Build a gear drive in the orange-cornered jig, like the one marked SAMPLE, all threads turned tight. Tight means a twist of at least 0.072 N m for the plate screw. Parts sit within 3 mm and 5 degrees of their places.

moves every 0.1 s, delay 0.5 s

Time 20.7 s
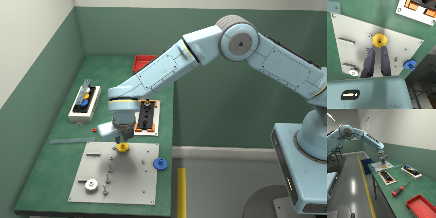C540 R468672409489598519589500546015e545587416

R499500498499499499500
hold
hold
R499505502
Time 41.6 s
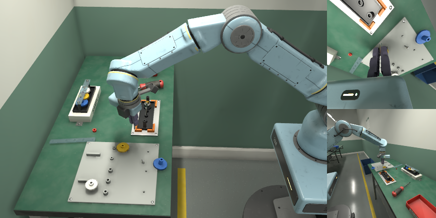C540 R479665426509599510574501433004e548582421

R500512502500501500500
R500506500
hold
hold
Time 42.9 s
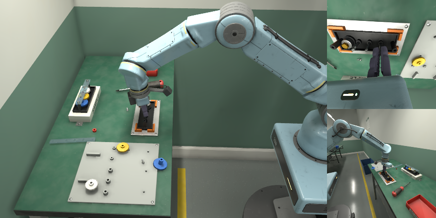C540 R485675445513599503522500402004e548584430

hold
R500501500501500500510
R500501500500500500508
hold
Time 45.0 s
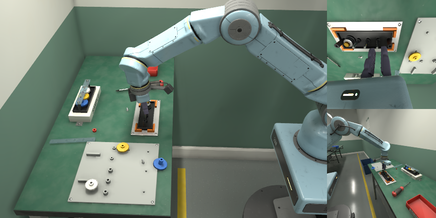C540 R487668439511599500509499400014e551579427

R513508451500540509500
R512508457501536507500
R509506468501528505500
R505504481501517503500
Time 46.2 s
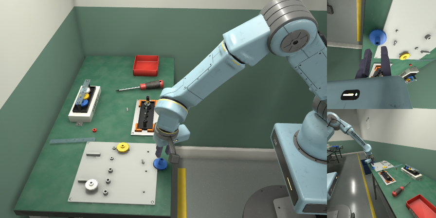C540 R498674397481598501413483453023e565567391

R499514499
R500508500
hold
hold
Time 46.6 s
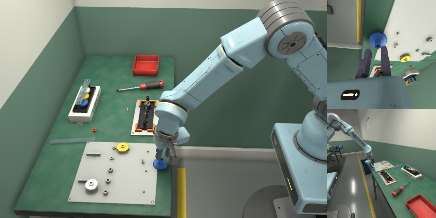C540 R498678396481598501413484453023e563569390

R500500500500500500477
hold
hold
hold
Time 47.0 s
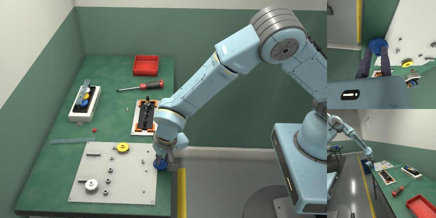C540 R497682396481598501413484453023e560571390

hold
hold
hold
hold
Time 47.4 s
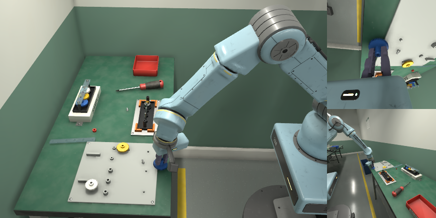C540 R497682396482598501413484453013e560572390

R500494500
R500488502500499500500
R498482509500494499500
R494479519501488498500
R491481532501480496500
R488486543501472495500
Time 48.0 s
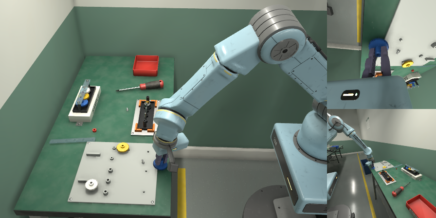C540 R497682396482598501413484453013e561571390

R486489549501468495500
R486489551501467495500
R486490553503467495500
R486492552504468495500
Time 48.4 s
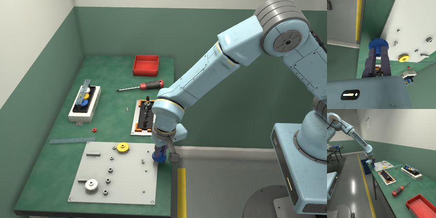C540 R496675400483599500418486445013e562568395

R488495545503471496500
R491500537503477498500
R494503523502485499500
R497505509501493499500
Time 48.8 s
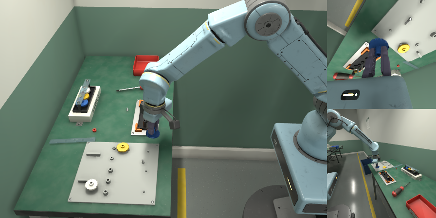C540 R491669421492600496450493414013e559569414

R499504503
hold
hold
hold
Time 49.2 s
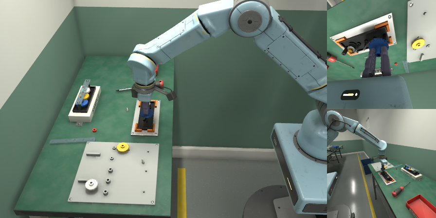C540 R486667441499600500490499401013e555575427

R499501499500500501500
R499503499500500502500
R500505500
R500505500
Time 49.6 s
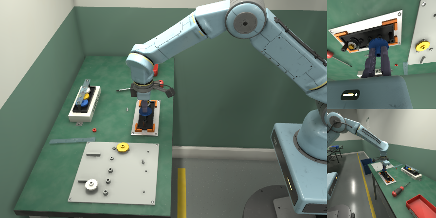C540 R485669444500600500496500400013e553576429

hold
hold
R500500500
hold
R500501500
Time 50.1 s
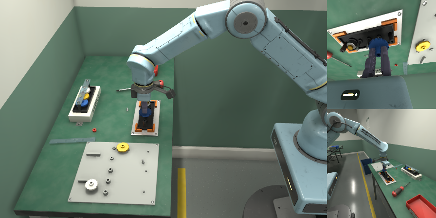C540 R485670444498600501496500400013e553576429

R500506500
R500512500
R500516500
R500516500
R500512500
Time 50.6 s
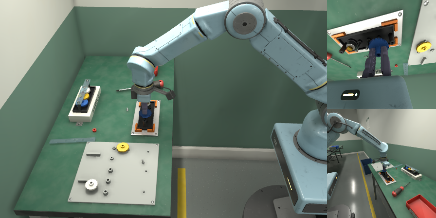C540 R485671443498600500496500400013e553577429

R500507500
hold
hold
R500501500500500500510
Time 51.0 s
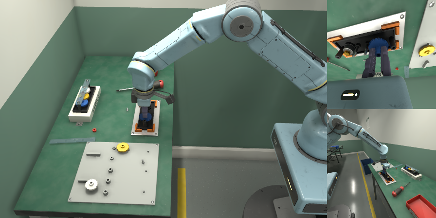C540 R485676443498600500496500400013e551579429

R500501500500500500508
hold
hold
hold
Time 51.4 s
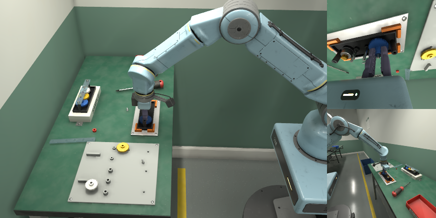C540 R485679444498600500496500400013e550581430

hold
R500499499
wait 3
R500496500
R500490499
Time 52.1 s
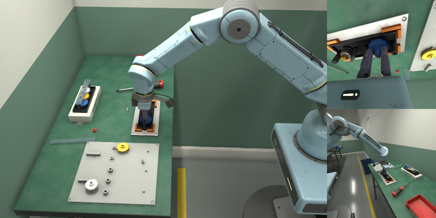C540 R485679444498600500496500400021e550581430

R499483498500499500500
R498479496500497500500
R495482488500491500500
R491489478500485500527
R486498467500479500500
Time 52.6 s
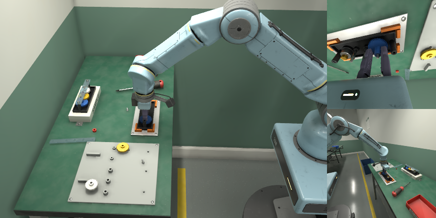C540 R485677443498600500496500400021e551580429

R483506460500475499500
R482510456500472499500
R482510457500473500500
R484509461500475500500
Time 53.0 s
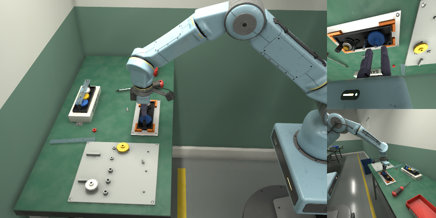C540 R484670441498600500502500400021e553577428

R486509467500478500500
R490507477500485501500
R495505486500492500500
R498503494500496500500
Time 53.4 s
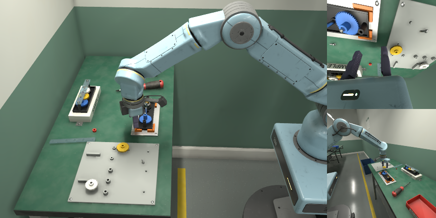C540 R476672424499600500538500408048e548582423

hold
hold
hold
R501504502
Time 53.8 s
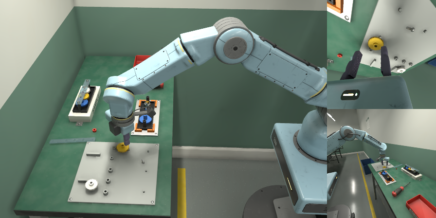C540 R470675410499600500566501425048e544589417

R502509503
R503515503500501500500
R502517502
R501513502
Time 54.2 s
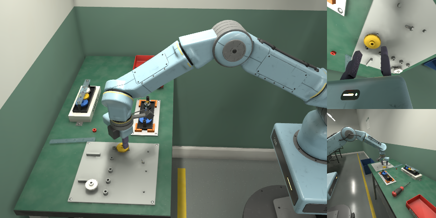C540 R470676408499600500568501427048e543590416

R500508501
hold
hold
R499500500500500500460
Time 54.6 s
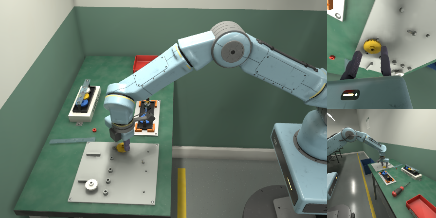C540 R471682409499600500568501427048e542592417

R499500500500500500460
R500500500500500500460
R501499500500500500461
R500500500
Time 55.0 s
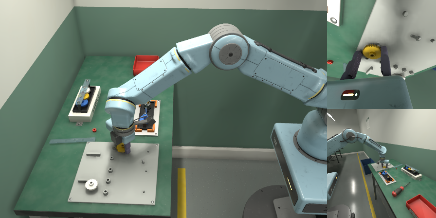C540 R471684409499600500568501427048e541593417

hold
R500500500
hold
hold
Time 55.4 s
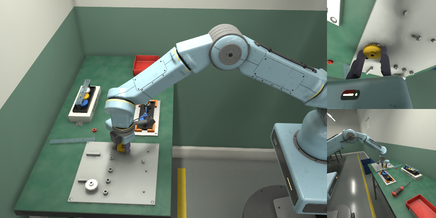C540 R470684409499600500568501427038e541593417

hold
R500495500
R501488501500499500500
R503482508500496500500
R507479516500492500500
R513480529500485500500
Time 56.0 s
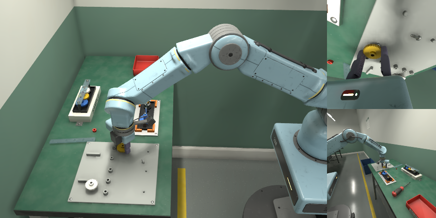C540 R470684409499600500568501427038e541593417

R518485540500479500500
R520489546500476500500
R521489548500475500500
R521489548500475500500
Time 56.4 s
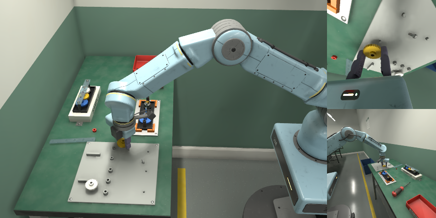C540 R471678412499600500571501429038e543590418

R521491548500475500500
R518495542500478500500
R514500533500483500500
R509504519500490500500
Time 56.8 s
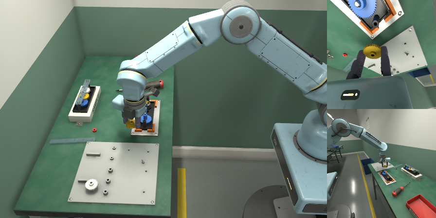C540 R481671432499600500592501460038e552580433

R504505509500495500500
R501504502
hold
R500500500
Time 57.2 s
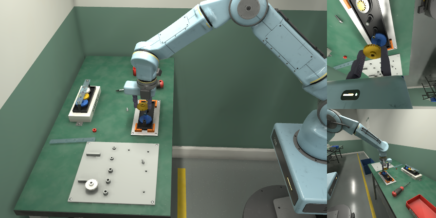C540 R488668449499600500599501489038e558576444

hold
hold
R500501500501500500500
R500503500
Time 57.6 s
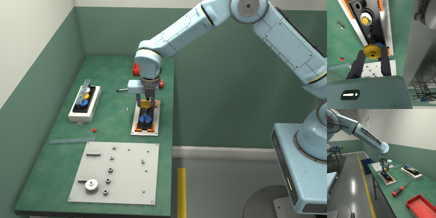C540 R490670452499600500600501496038e559576448

R499505500
R500505500
R500503500
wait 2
R500506500
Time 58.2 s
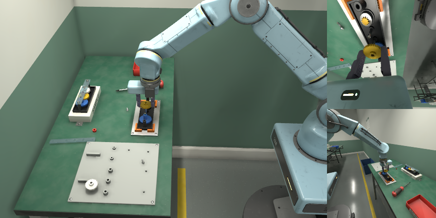C540 R490671452499600501600501496038e559577448

R500513499
R500517499
R500517500
R500512500
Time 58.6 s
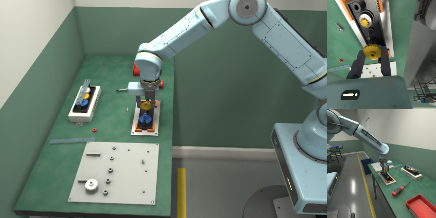C540 R490672452499600501600501496038e558577448

R500507500
hold
hold
hold
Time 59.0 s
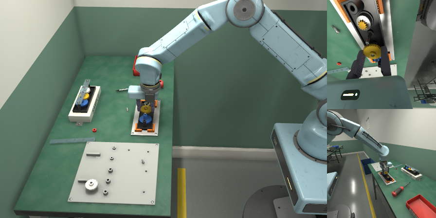C540 R490678452499600501600501496038e556580448

R500501500500500500510
R500501500500500500507
hold
hold
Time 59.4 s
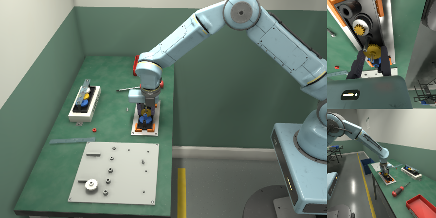C540 R490680452499600501600501496038e556581448

hold
R501499500
hold
R501499500
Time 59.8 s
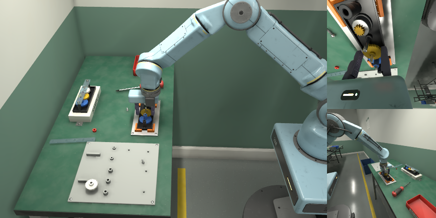C540 R490681452499600501600501496045e556581449

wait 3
R500495500
R500488499
R498480497501499500500
R496477492501496500500
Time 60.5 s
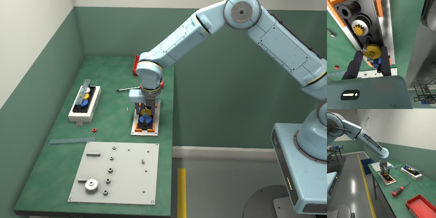C540 R490680452499600501600501496045e556581448

R491481480502492500500
R486489469503488500500
R481497459504484500500
R478501455505481501500
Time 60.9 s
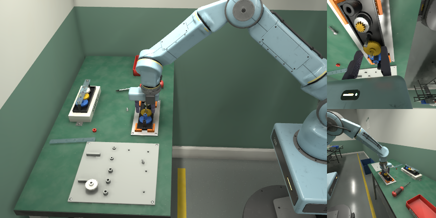C540 R490677452499600501600501496045e557580448

R477503452505480501500
R477504452504481501500
R477504451504481502500
R476503450504480502500
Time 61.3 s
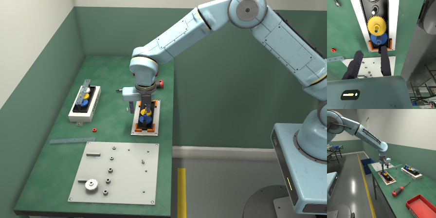C540 R485670442498600505599501511045e556577442

R477503451504480503500
R476503451504480503500
R476503450504480503500
R477504452504481504500
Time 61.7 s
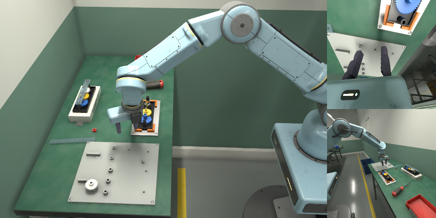C540 R475671421495599511592501539045e549582430

R478504455503482504500
R480504460502484503500
R486504471502489502500
R492503482501493502500
